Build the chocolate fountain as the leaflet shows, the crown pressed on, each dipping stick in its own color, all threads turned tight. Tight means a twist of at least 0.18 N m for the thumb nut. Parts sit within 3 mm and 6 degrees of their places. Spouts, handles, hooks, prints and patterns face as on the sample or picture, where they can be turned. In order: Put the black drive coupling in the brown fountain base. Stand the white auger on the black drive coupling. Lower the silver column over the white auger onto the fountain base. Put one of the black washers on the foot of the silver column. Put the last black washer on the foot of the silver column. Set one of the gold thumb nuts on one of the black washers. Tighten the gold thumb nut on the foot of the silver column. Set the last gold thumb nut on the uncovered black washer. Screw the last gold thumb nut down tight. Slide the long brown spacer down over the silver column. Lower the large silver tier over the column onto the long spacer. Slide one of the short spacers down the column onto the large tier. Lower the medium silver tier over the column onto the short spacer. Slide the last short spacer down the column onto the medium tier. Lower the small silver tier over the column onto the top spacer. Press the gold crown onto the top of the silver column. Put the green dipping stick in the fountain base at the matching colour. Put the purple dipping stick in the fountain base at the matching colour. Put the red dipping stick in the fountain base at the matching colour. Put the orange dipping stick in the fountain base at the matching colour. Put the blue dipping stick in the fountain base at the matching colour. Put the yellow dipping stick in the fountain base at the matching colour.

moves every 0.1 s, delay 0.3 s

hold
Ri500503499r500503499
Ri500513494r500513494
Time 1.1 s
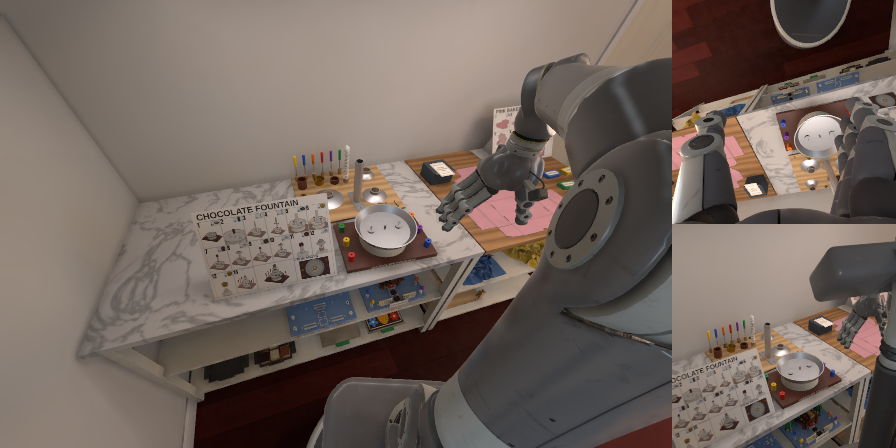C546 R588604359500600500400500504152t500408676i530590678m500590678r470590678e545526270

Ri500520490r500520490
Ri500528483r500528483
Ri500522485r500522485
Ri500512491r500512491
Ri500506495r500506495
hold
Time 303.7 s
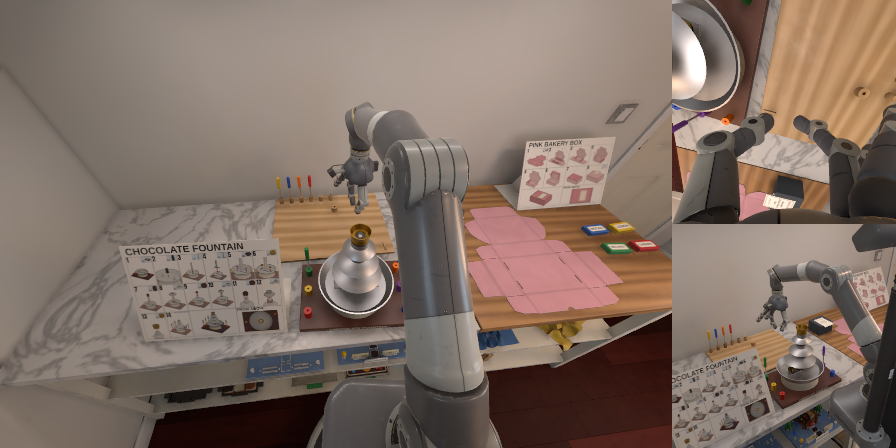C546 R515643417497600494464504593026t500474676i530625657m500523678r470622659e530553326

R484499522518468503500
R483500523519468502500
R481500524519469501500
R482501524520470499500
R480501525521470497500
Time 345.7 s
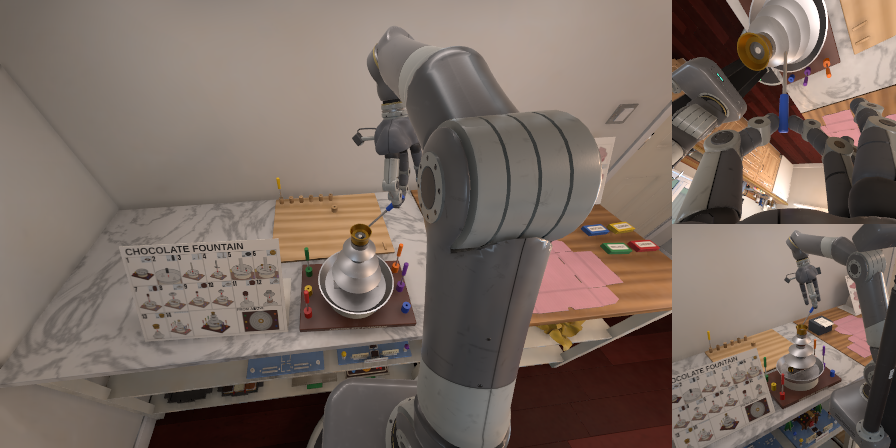C546 R539597365515592463555523580008t500482675i530595676m500514678r470595676e531531292

R514557480492514483500
R508554486494510487500
R505548491497506491500
R503539494499503495500
R500530497500501498500
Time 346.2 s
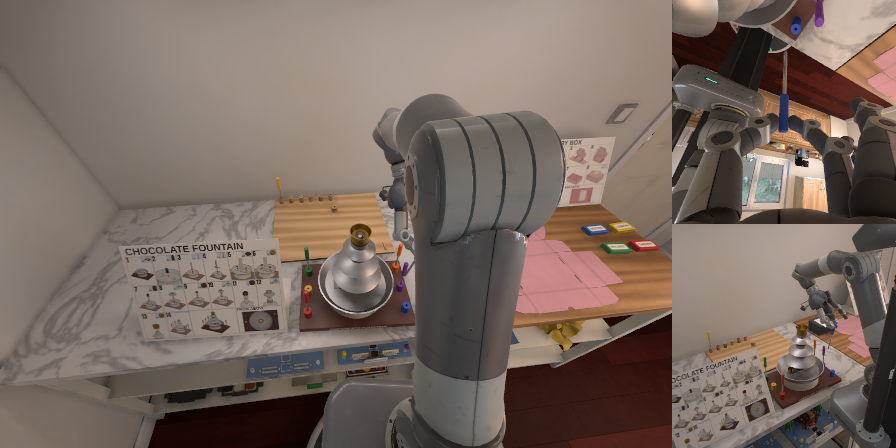C546 R552622347527575439587508548008t500482675i530595676m500514678r470595676e528534297

R500524499
R500520499501500499500
R500515499
R500510500
R500506500
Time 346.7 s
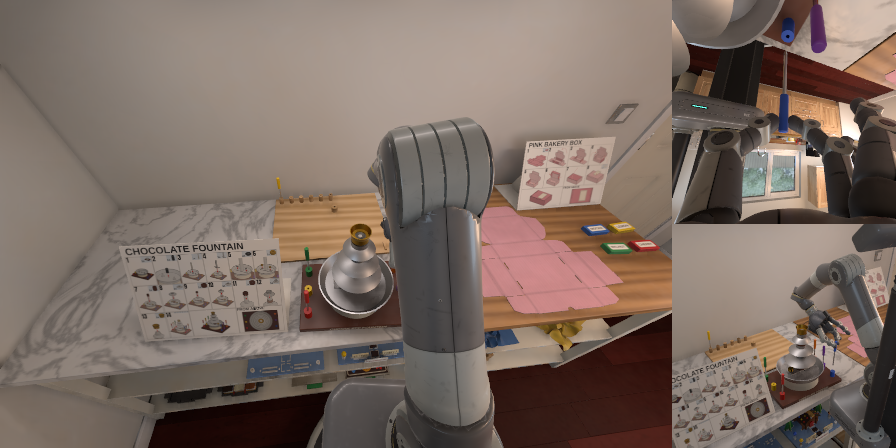C546 R554642344530569434591501542008t500482675i530595676m500514678r470595676e524540307

R500503500
R500501500
hold
hold
hold
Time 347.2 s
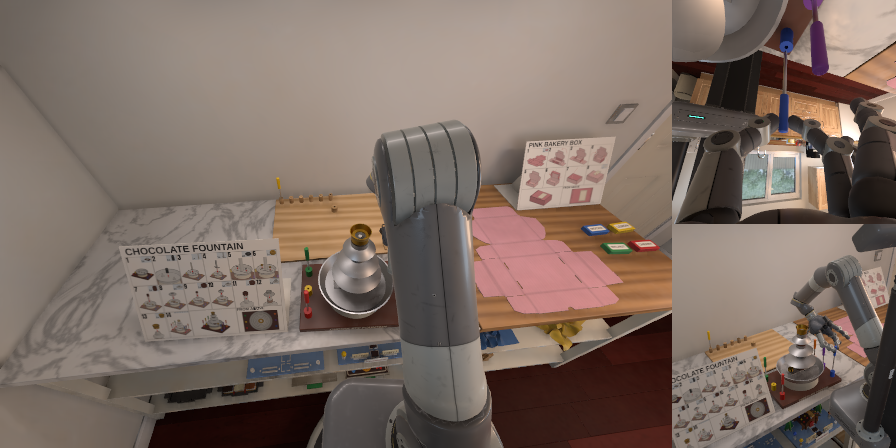C546 R554648344530569435591500542008t500482675i530595676m500514678r470595676e523541310

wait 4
R500501499
R501501498501500500500
R501502499
R500503500
R500505500
R500505500
R500505500
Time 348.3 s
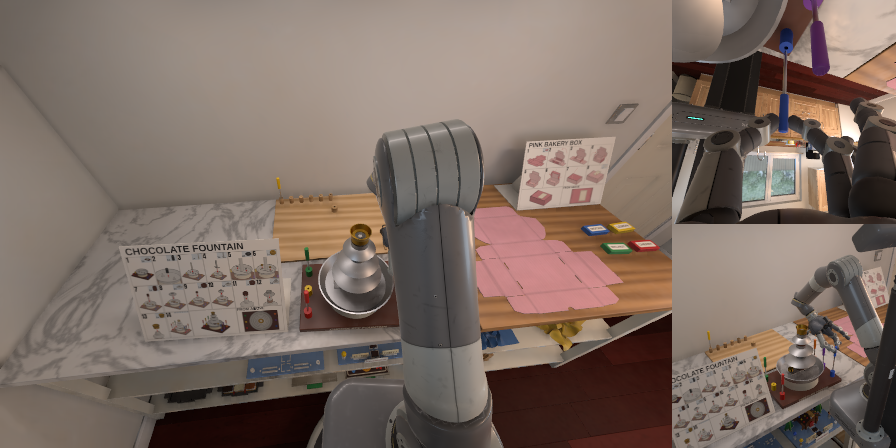C546 R554648343530570435591500542008t500482675i530595676m500514678r470595676e523541309

R500505500
R500503500
hold
hold
R500503500
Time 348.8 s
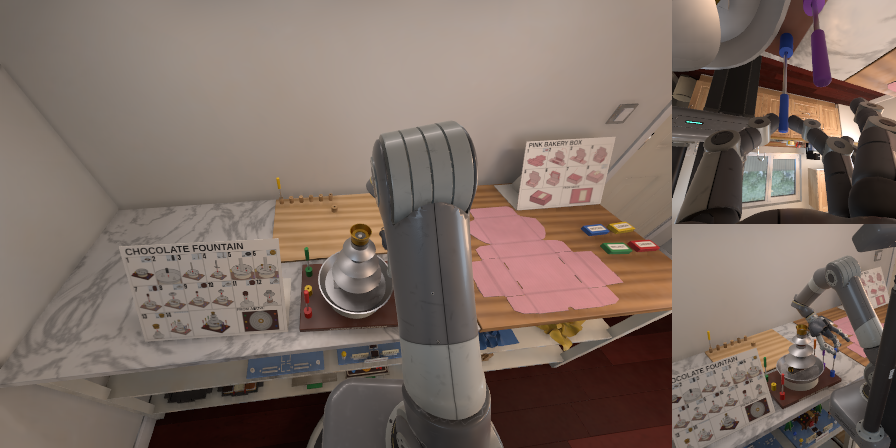C546 R554651343530570435591500542008t500482675i530595676m500514678r470595676e523542310

R500507500
R500510500
R500511500
R500510500
R500508500
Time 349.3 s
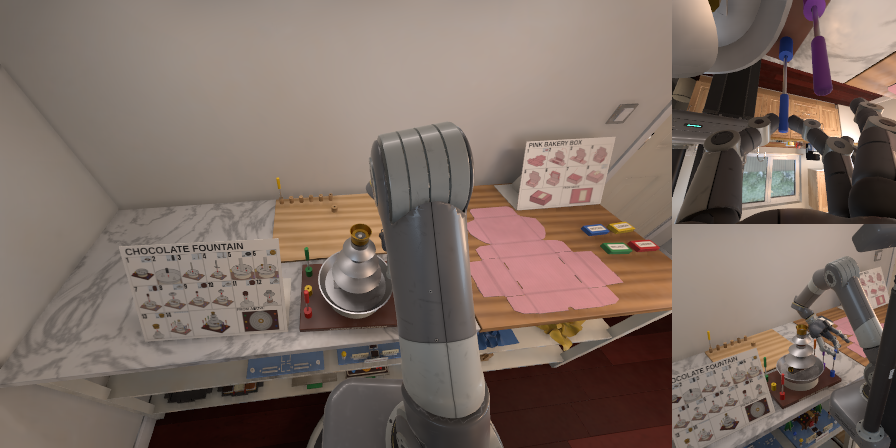C546 R554653343530570435591500542008t500482675i530595676m500514678r470595676e523542311

R500505500
R500503500
hold
hold
R501501500t500507497m500490496r500499501
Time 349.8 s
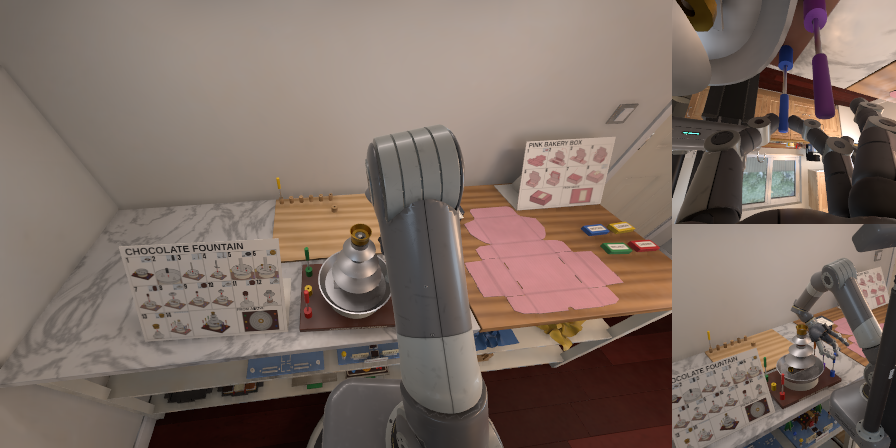C546 R554658343530570435591500542008t500482675i530595676m500514678r470595676e522544314

Rt500502499m500496499r500499500
R500501499500501500500t500499500m500501500r500500499
R500500500t500498500m500502500r500501500
R499498502t500497500m500503500r500501500
R498496504t500495500m500504500
R496492507t500493500i500514492m500507500r500514493
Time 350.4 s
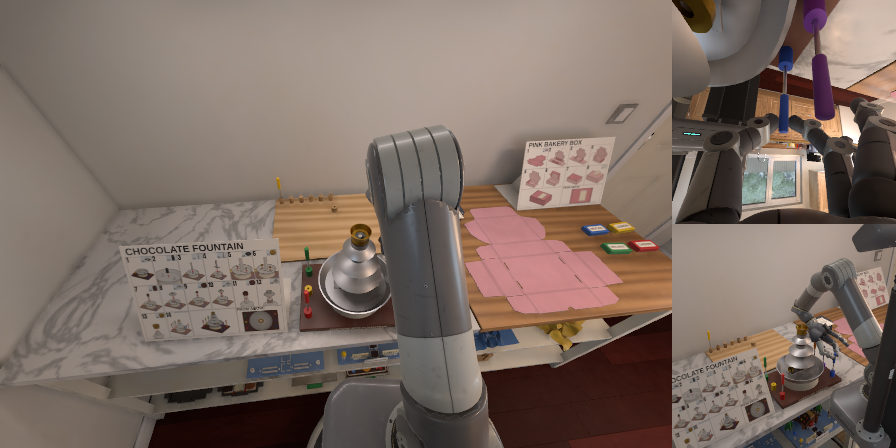C546 R554658343530570435591500542011t500481675i530595676m500516678r470594675e522545314

R495487511t500495500i500519489r500517491
R494482517i500520488r500516490
R494476522i500517488r500515489
R496469529501500501500i500511491r500513490
R499465536503500501500i500507494
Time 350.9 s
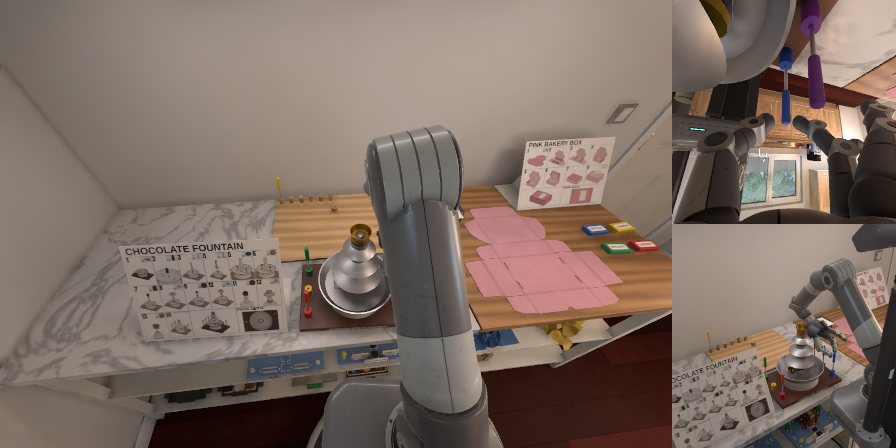C546 R552653347530570435591500542025t500475675i530609668m500523678r470609669e522545314

R493466542506500501500i500504497r500505496
R483470545509501501500
R472477544512501502500
R464485542515501502500
R459491539518502503500
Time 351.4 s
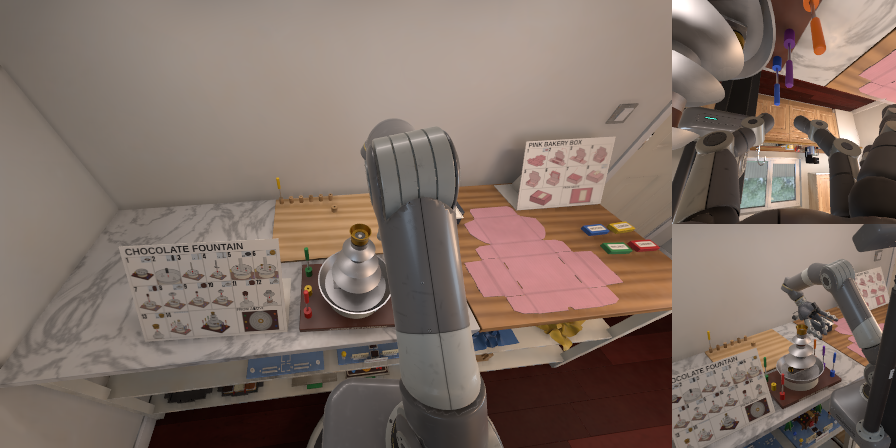C546 R548636367529575441591498541026t500474675i530625657m500524678r470624657e522546316

R456495537519502504500
R454498535521502504500
R453501533523503505500
R452503531524503506500
R454505530524503506500
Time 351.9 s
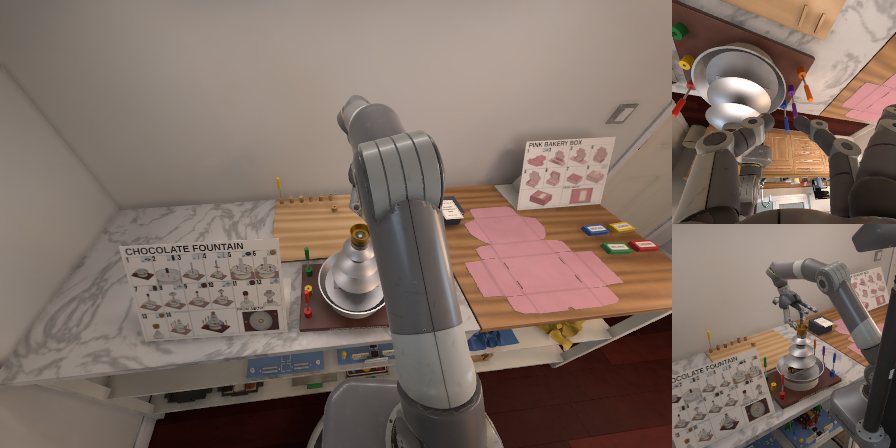C546 R527630390523591466592490537026t500474675i530624657m500524678r470625657e518548317

R454506530524503507500
R454506529524503507500
R455507528524503507500
R454508529524503508500
R454510531524502508500
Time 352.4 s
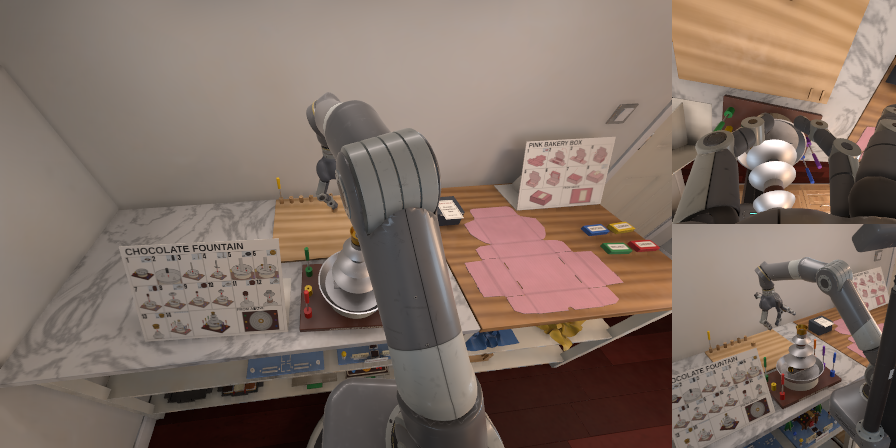C546 R501632408513599506595486526026t500474675i530624657m500524678r470625657e513544310

R454511532524502508500
R453511533523502509500
R454511534521502508500
R455513535519502507500
R454514537518502507500
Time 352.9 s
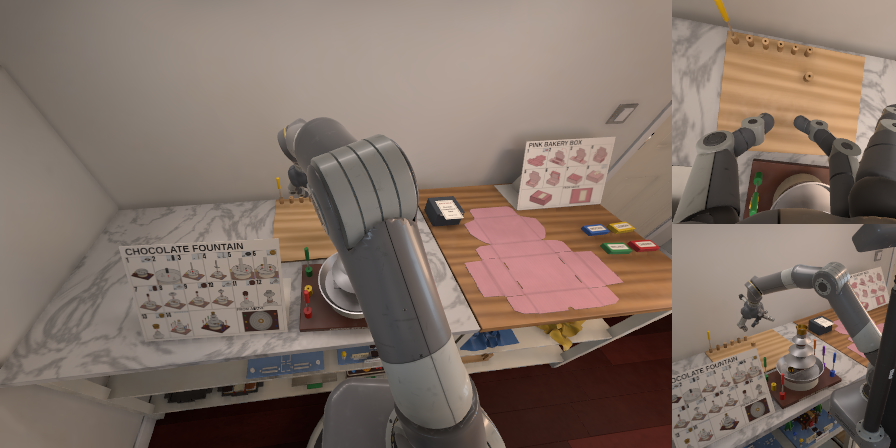C546 R476637426501588547598490516026t500474675i530624657m500524678r470625657e506544305

R455513538516501507500
R458514537513500506500
R464514535509500504500
R471514531506500502500
R480512525505500502500
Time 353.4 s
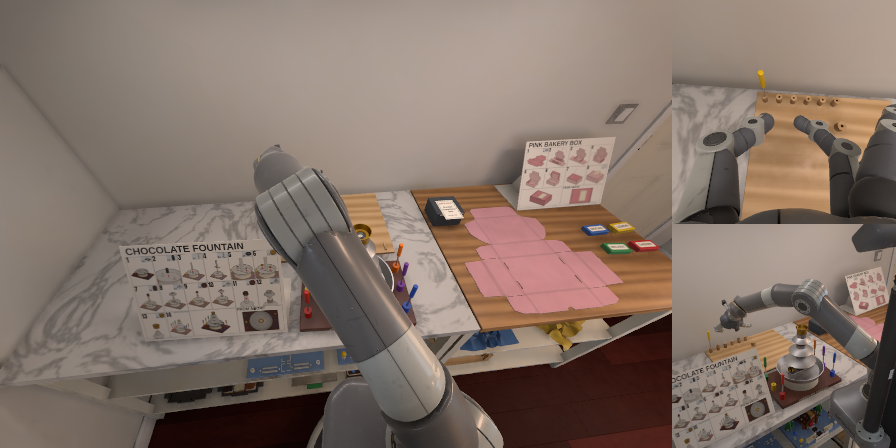C546 R451644447493570571599498511026t500474675i530624657m500524678r470625657e489557310

R488510519
R494508514
R497507510
R499505506
R500503504
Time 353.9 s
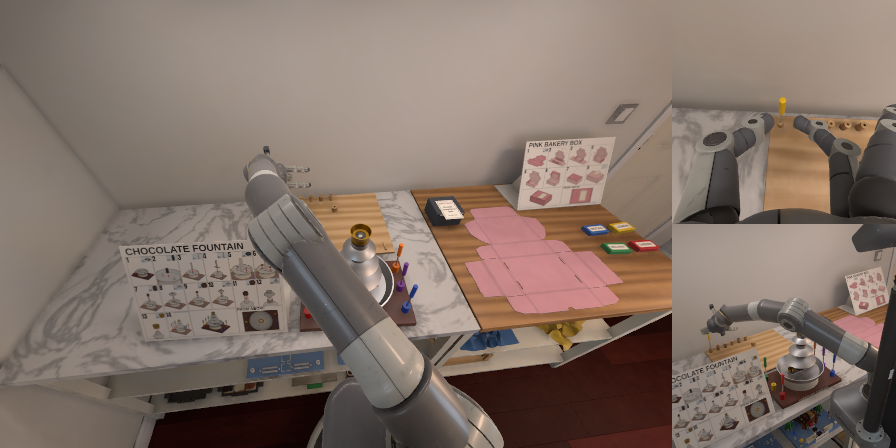C546 R439650461492564577599500511026t500474675i530624657m500524678r470625657e480576320

hold
hold
R500500500
hold
hold
hold
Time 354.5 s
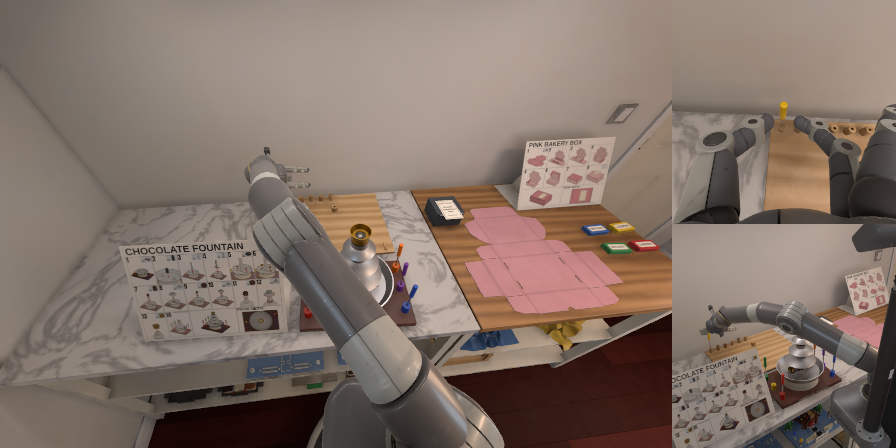C546 R438652464491563577599500511026t500474675i530624657m500524678r470625657e480580323

R500502502
R499505506
R499509511500501500500
R499512514
R499512514
R499510512
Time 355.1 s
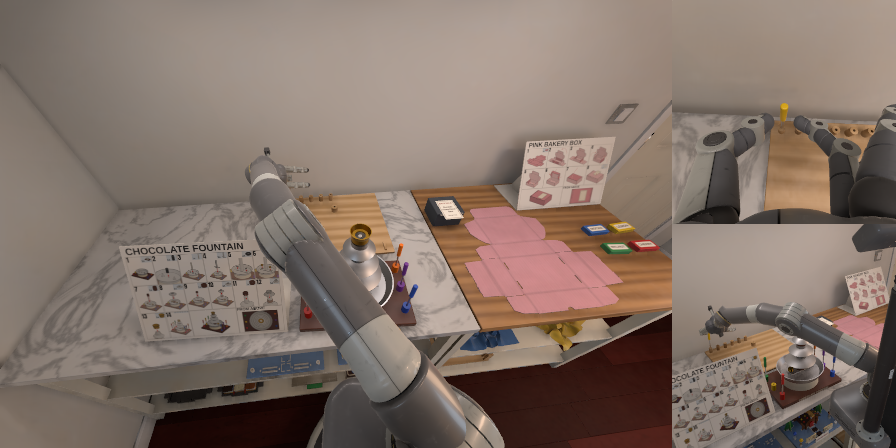C546 R438653466491563577599500511026t500474675i530624657m500524678r470625657e480582324

R499506509
R500504506
R500503504
R500502503
R500501502
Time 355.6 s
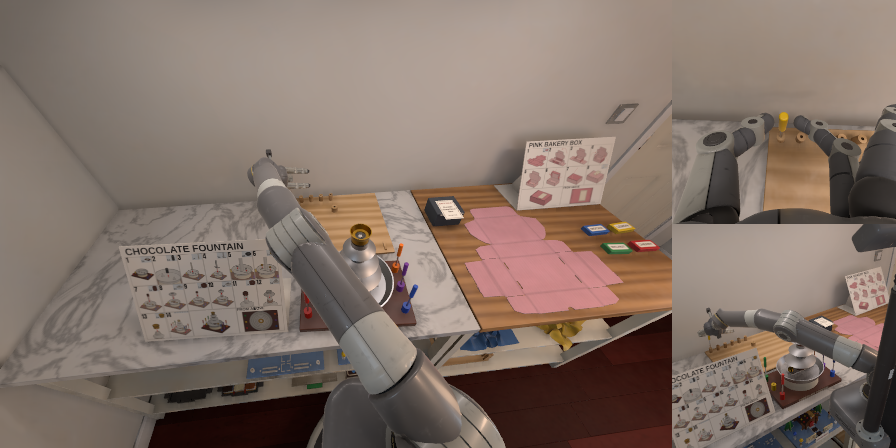C546 R437659472492563577599500510026t500474675i530624657m500524678r470625657e481593330

R500501501
hold
hold
hold
Rt500504501m500495500
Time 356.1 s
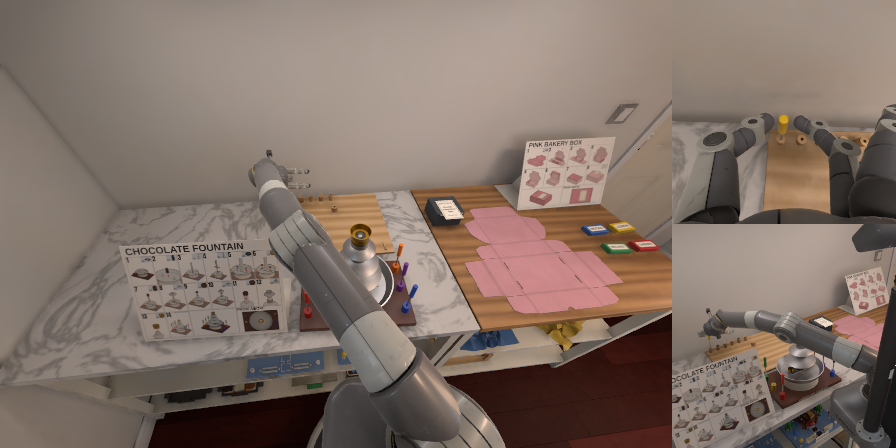C546 R437660474492563577599500510026t500474675i530624657m500524678r470625657e482596332

hold
Rt500504500m500495500
Rt500506500m500495500
Rt500506500m500495500
Rm500495500
Rt500506500m500494500
Rt500503499m500494498
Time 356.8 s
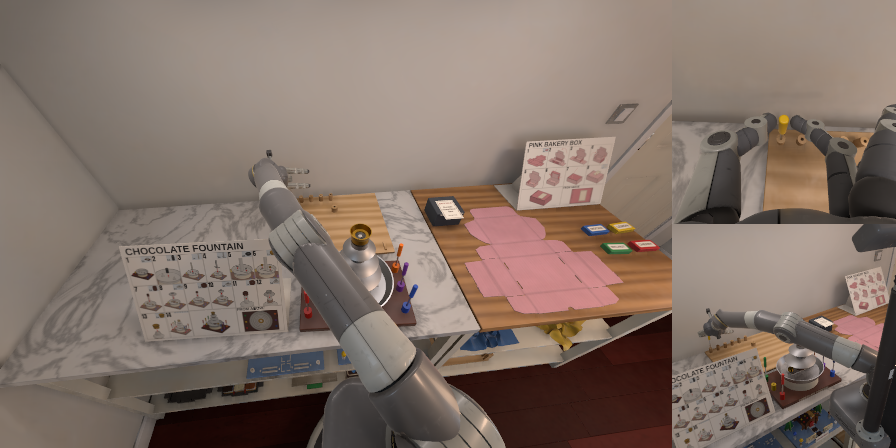C546 R437660474492563577599500510016t500479676i530624657m500518678r470625657e482596332

Rt500506497i500496503m500489495r500496503
Rt500509495i500492507m500484492r500492507
R500498500i500492506m500486493
R500495500t500511496i500492506m500485494r500492506
R500490500i500492506r500492506
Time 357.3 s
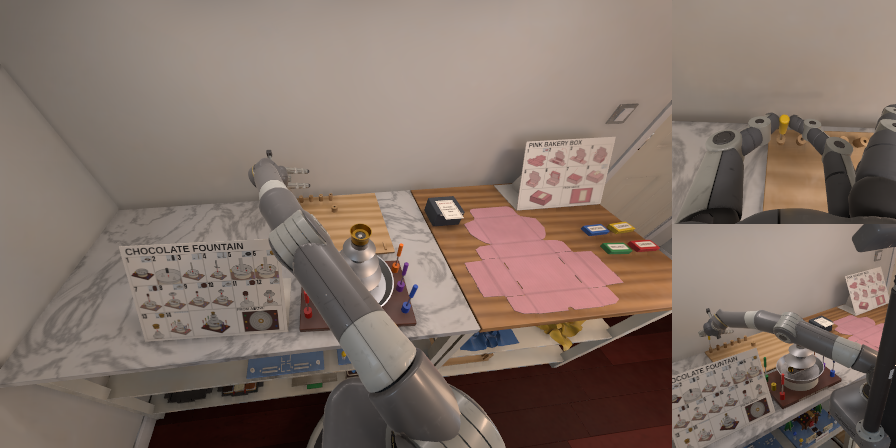C546 R437660474492563577599500510009t500482676i530623658m500515679r470624658e482596332

R501484500i500492505r500492506
R501479498i500492505r500492505
R502476495499500499500i500492505r500494504
R504478488496498498500i500492505r500497502
R509482478492496496500i500493504r500496502
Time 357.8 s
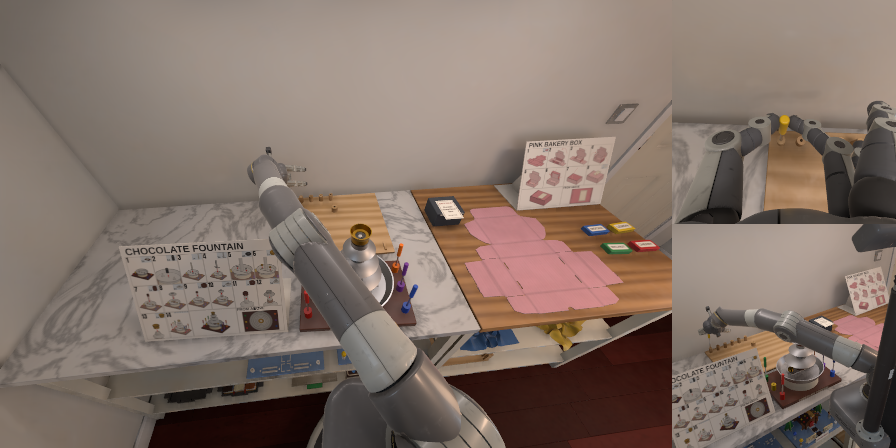C546 R437656474492563577599500510008t500483676i530611668m500515678r470612667e482594331

R514487468487493493500i500496502r500497501
R514489462482487490500
R513492462480483488500i500498501r500496502
R513494465480480488500i500498501r500494503
R512496467481478488500
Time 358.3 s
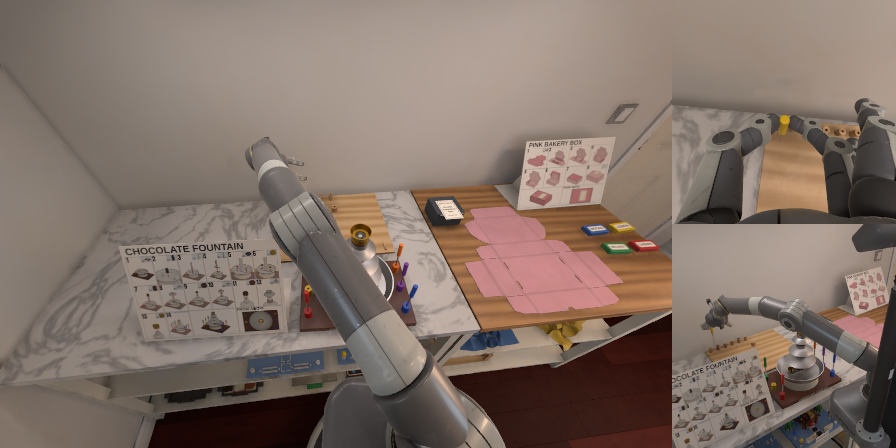C546 R441646464492572569598495517008t500483676i530600675m500515678r470603673e486579327

R511497470483477490500
R511498472485477491500i500499500r500497501
R510499473487477493500
R509500474489476494500i500498500r500498501
R509500475491476495500
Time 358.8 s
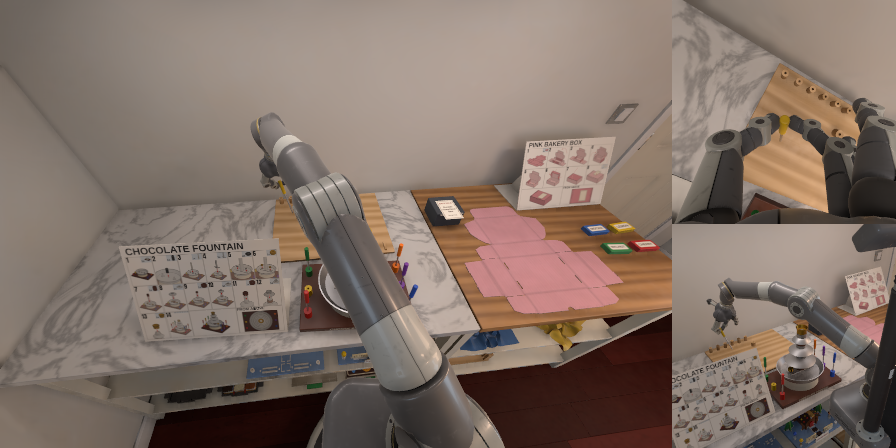C546 R447643444490592537582487555008t500483676i530598675m500515678r470598675e496571329

R509500475492476497500
R509500475493476498500
R509500476493476499500
R508500477494476500500
R508501477494476501500
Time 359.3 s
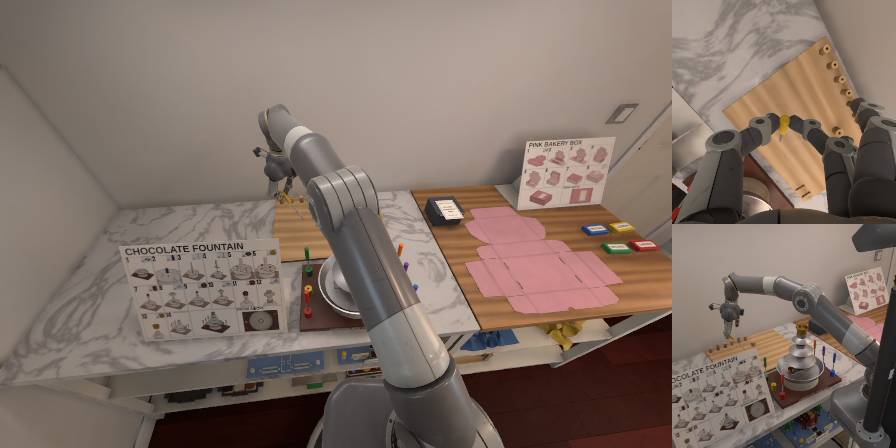C546 R452642429488598515548493588008t500483676i530595676m500515678r470595676e502568330

R509501476494476502500
R509501477494476503500
R508500477493476505500
R508501476492476507500
R508501476492477508500
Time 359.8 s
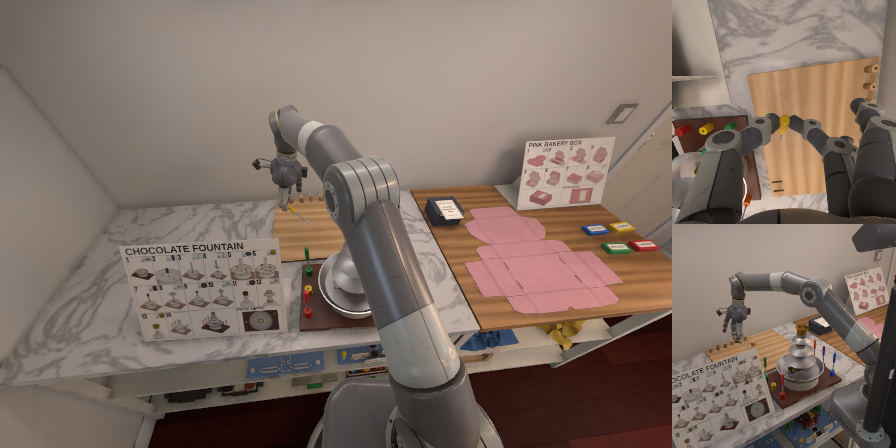C546 R456643415484599498502503600008t500483676i530595676m500515678r470595676e509562328

R508502475492477509500
R508502474491477511500
R509503473489477512500
R510503472489477514500
R510504469488479516500
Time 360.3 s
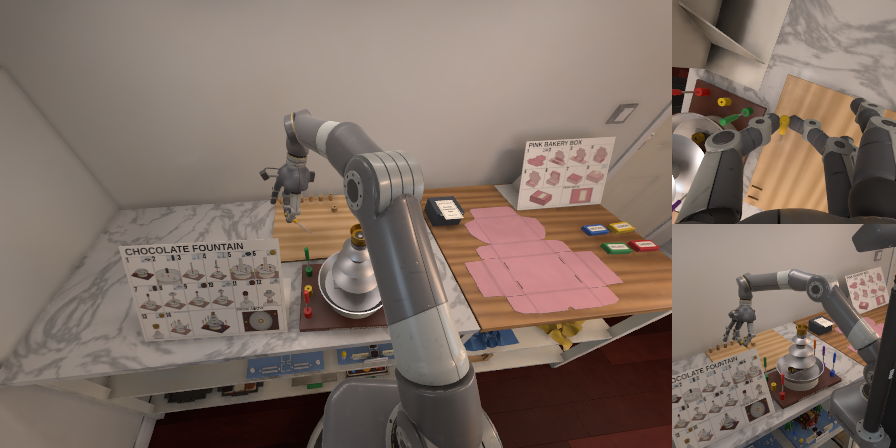C546 R460643401477594476456512589008t500483676i530595676m500515678r470595676e518560330

R510505465487480518500
R511506462487482518500
R512507459488485517500
R513507460490489513500
R515506466494494507500
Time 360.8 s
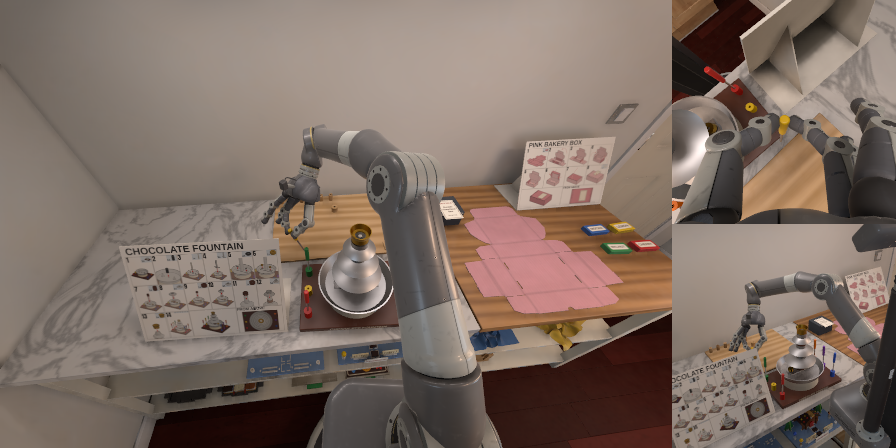C546 R465645384468578447421509560008t500483676i530595676m500515678r470595676e528563335

R514505474497497503500
R511502481
R509502488
R506501492
R505501495
